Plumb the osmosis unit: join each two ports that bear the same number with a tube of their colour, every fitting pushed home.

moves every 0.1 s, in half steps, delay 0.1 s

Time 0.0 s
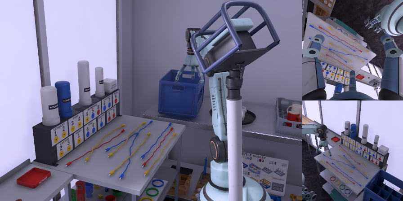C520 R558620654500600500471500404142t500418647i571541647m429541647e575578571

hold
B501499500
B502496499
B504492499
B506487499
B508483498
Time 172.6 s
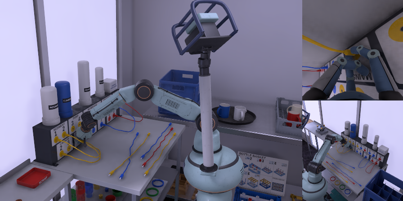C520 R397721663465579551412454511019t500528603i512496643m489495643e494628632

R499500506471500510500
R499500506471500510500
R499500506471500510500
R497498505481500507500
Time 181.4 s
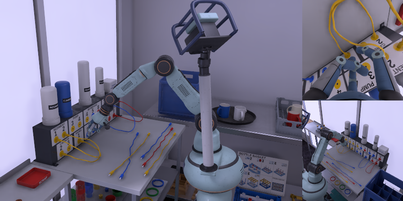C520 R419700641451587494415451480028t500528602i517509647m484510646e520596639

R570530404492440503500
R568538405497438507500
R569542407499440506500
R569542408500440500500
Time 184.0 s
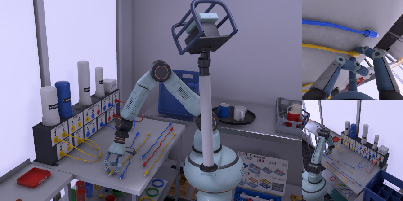C520 R455728592480588457463453420028t500528602i517509647m484510646e514600627

Ri482490492
Ri483491492m516491492
Ri480492488m519492489
hold
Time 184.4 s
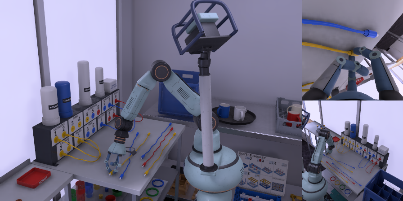C520 R455728592480588457463453420019t500528602i512503645m489503645e514600627

Ri480495489m520495489
hold
Rt500500499m519496490
hold
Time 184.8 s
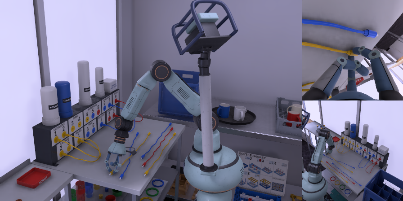C520 R455728592480588457463453420018t500528602i512502645m489501644e514600627

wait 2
Rt500500501i510506499m490506499
hold
Ri510506498m490506498
Ri508506500m492506500
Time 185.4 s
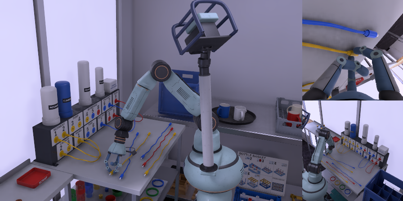C520 R455728592480588457463453420024t500528602i516504643m484504643e514600627

Ri500503502m499503502
Ri497502503m503502503
Rt500500499i495500503m505500503
hold
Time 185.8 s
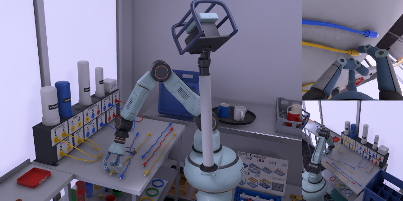C520 R455728592480588457463453420033t500528602i521510645m479510645e514600627

hold
Rt500500501
Ri499500500
hold
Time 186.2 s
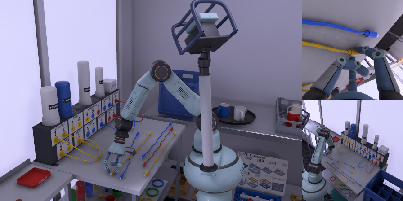C520 R455728592480588457463453420029t500528602i517509646m483509646e514600627

hold
R501502504
R503502506
R503502504
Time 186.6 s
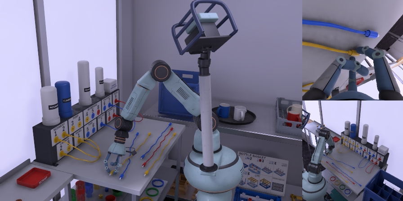C520 R455729592480588458463453420028t500528602i517509646m483509646e514600627

hold
hold
hold
Ri484491494m517491493
Ri483491493
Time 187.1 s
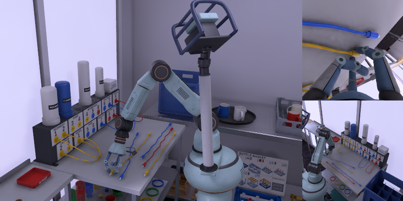C520 R455729593480588457463453420028t500528603i517509646m483509646e514600628

Ri483491493m516491493
Ri481492489m518493491
Rm519495490
Ri481495490
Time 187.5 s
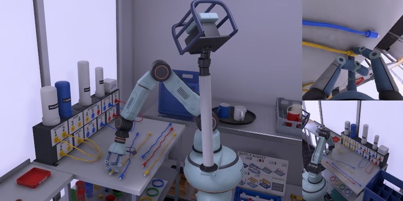C520 R455728593480588457463453420019t500528602i512503645m488502645e514600628

Rm519497491
Rt500500499
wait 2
R500500500
R500492500
R497476505500502500500
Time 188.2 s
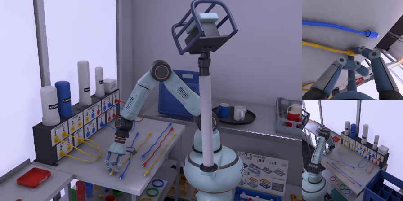C520 R455728593480588457463453420018t500528601i512502645m489502645e514600628

R490460512498506498500
R474444528494520489500
R458434545489536479500
R443438561484546476500
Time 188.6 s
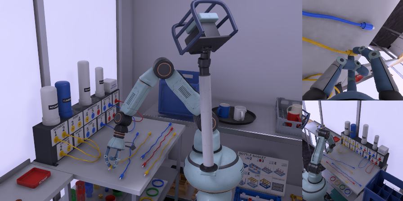C520 R452720596480588457455453424018t500528602i512502645m489501645e518596630

R434446571480550477500
R429450576478552477500
R429450578475554480500
R431452575473554482500
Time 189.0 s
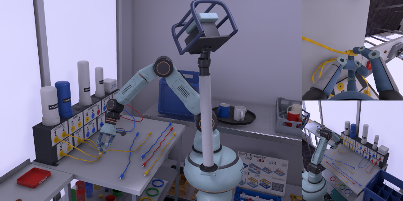C520 R438707611479585452424455453018t500528601i512502645m489501645e518597637

R429454576472552486500
R429458578470552488500
R431468577470554490500
R436506571469554495500
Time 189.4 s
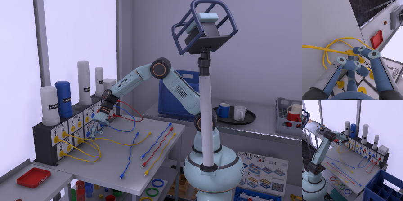C520 R423696628468577445409459497018t500528601i512502645m489501645e515601646

R442548557468552501500
R448580540468552503500
R453594523470552505500
R452584503477544506500
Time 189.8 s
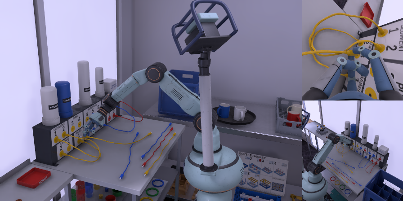C520 R409704641447564444416466542018t500528602i512501645m489501645e508611654

R451564487485532506500
R458544480492518503500
R469528483498506502500
R484514490
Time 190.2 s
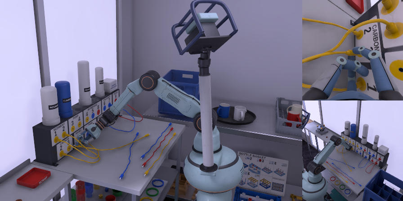C520 R398718640432555451430472565018t500528601i512501645m489501645e500622653

R495506495
hold
hold
hold
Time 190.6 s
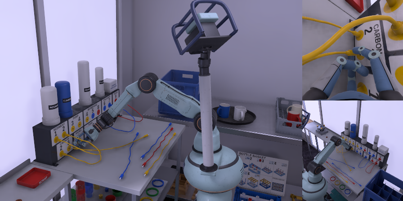C520 R396720639431554452431471566018t500528602i512501645m489501645e499624653

hold
R496502501500504498500
R492504503498508498500
R490506503498508498500
R488508504500508498500
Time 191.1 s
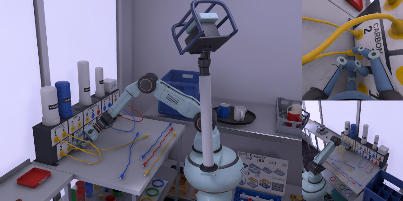C520 R395720639430555453432472568018t500528601i512501645m489501645e498624652

R488508502
R490508502
R490506503
R490504503
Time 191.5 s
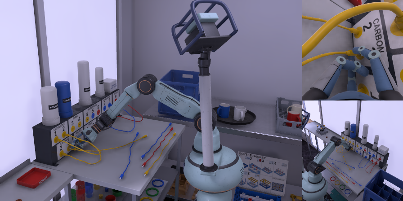C520 R393722640429555456434473570018t500528602i512501645m489501645e497626652

R492502503
R494500503
hold
hold
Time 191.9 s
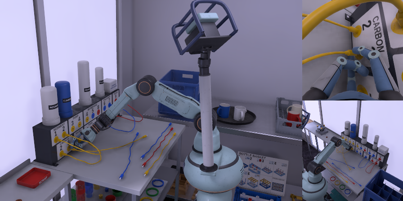C520 R391722641429555456434472570018t500528601i512500645m489501645e497628652

hold
hold
hold
R492500501506500497500
R486498502514500496500
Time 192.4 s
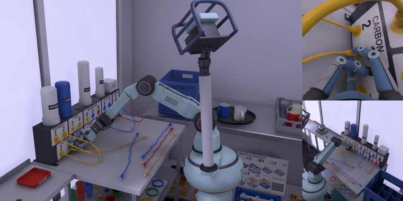C520 R391722641429556456434472570018t500528601i512500645m489500645e497628652

R486496500523500492500
R490496498532500487500
R491496495536502486500
R493498497535502489500
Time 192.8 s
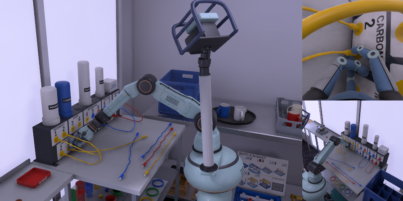C520 R390722641434568467432465564018t500528602i512498644m488499644e497625649

R494498499523500492500
hold
R496500501
hold
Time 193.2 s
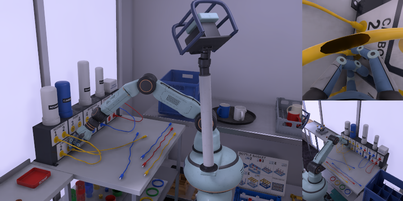C520 R389722641438575477430460559018t500528601i512497644m488498644e497623645

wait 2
Rt500500501i501503499m500503498
Ri510506499m490506499
Rt500500499
Rt500500499i510506498m490505498
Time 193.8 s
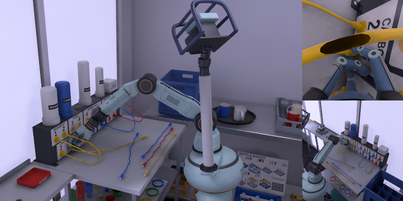C520 R389722641438575477430460559020t500528602i513499643m486500643e497623645

Ri509509501m490508501
Rt500500501i504508503m496507503
Ri501510505m500506503
Ri496512504m502503502
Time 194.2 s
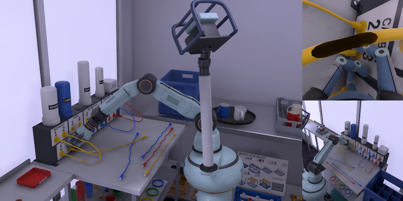C520 R389722641438575477430460559036t500528601i523506643m475508644e497623645

Ri494515504
Ri494518503
Ri496519502
Ri498520501
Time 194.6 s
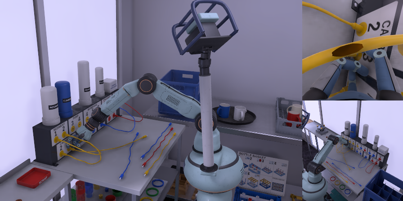C520 R390721640437574477430459558035t500528602i521509647m477511646e497623644

R495502505500502500500i502516500
R500504502501506508500i503515498
R508506497504508516500i502513497
R513506492506508515500i504511498
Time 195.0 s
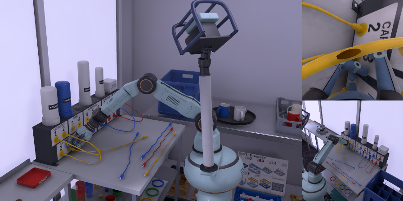C520 R390722640435573477431457559035t500528602i520512646m477511646e498622644

R517506491506508515500i506505500
R519506489506508515500i507495502
R517508491506508515500i501491502m501500500
R515506492506508515500i497492502m501501501
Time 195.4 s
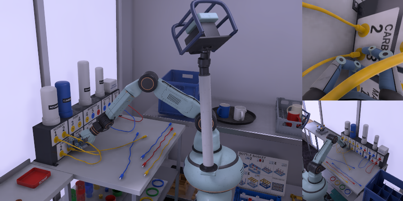C520 R393723638426566485440447560041t500528602i526520645m477511646e499619641

R511504494506506511500i495496501
Ri496498500m501501501
hold
hold
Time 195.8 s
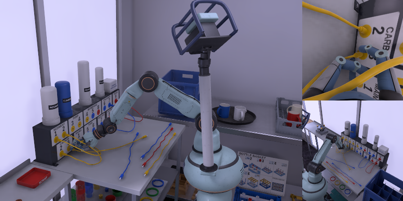C520 R395724637421560490447440560037t500528602i523512647m478512647e499618639

Ri492496501m509495501
Ri485492494m515491493
Ri484491492m516491492
Ri484491491m516491491
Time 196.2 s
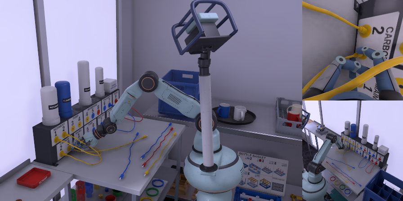C520 R395724637421560490447440560022t500528602i513507645m487507645e499618639

Ri486492491m515493490
R502500500i485493489m515493489
Rm515495490
Ri486496490
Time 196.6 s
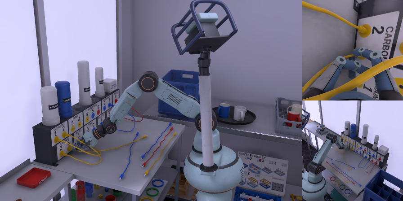C520 R395724637421560490447440560015t500528602i509502641m490502641e499618639

Rt500500498i486497491m515497491
Ri486497492
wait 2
R497496505
R491494509
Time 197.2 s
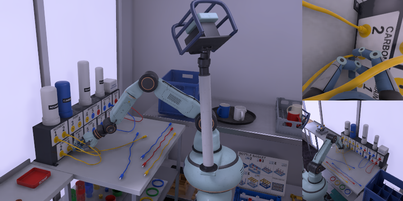C520 R395724637421560490447440560015t500528600i509502641m491502641e499618639

R484494513
R477496512
R473498510
R467496511500502502500t500500502i487503495m515503494
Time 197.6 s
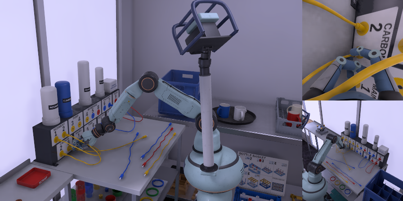C520 R393723639421561490446440560016t500528600i509495638m490496638e499619640

R464498514t500500499i488507497m514507496
R464498514i486506496m513506496
R470496513i489506499
hold
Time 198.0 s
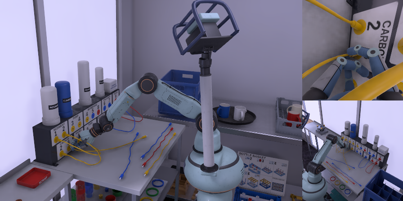C520 R389722640421561490447440560023t500528600i509487634m491488634e498621641

Rt500500501
hold
R481500507
R490502502
R502502498
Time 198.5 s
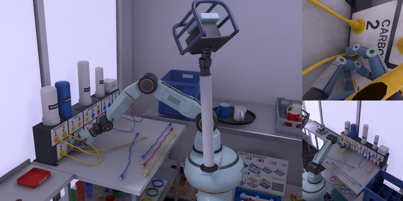C520 R389722641421561490447440560025t500528600i509485633m491486633e498621641

R511504494
R517504493
R512502496t500500499i488503496m512505496
hold
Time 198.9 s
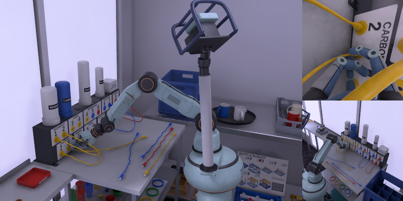C520 R392723639420560491448440560016t500528601i510495639m491496639e499619640

R502500500i488499495
Ri489501495m511502495
Rt500500501i507504502m494504502
Rt500500502i508504499m492504499
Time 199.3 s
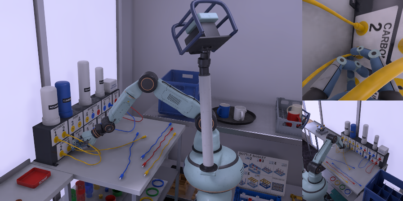C520 R392723639420560491448440560015t500528600i510497640m491498640e499619640

Ri508503499m492503499
Rt500500502i509505500m491505500
Ri505507505m495507505
Rt500500498i499506504m501506504
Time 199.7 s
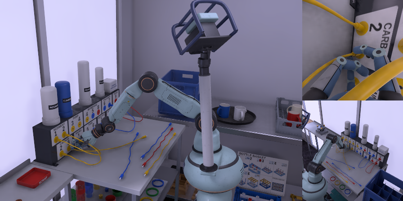C520 R393723639421560491448440560026t500528602i518501640m483502639e499619640

Ri495504503m504503503
Ri497503503m503502503
Ri499502503m501502503
Ri500502502
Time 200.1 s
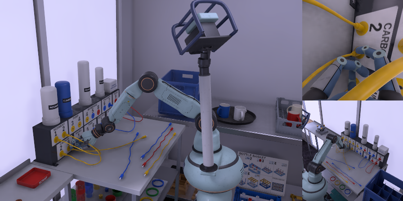C520 R393723639421560491447440560027t500528600i517508644m484508644e499619640

Rt500500501
Rt500500502
Rt500500502
R500500500500500498500t500500502
R502498498499498494500
R504498497498498488500
